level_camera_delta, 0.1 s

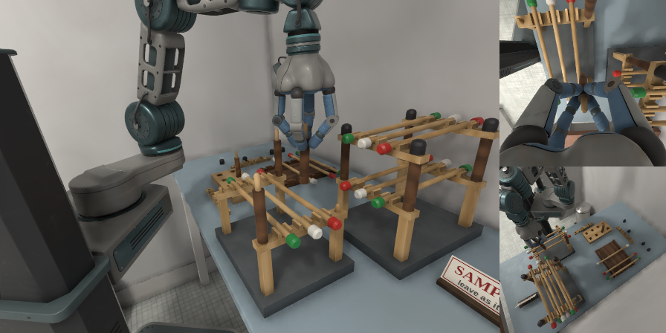R 95 149 489, -1 100 0, 91 1 -41, 13, tips 0 -14 156, 16 0 156, 0 18 156, -15 0 156. Base. Camera 431, -4 37 93, 100 10 0

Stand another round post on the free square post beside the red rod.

R532506467500500499487t500520488i471500480m499468479r530500480 B500500500
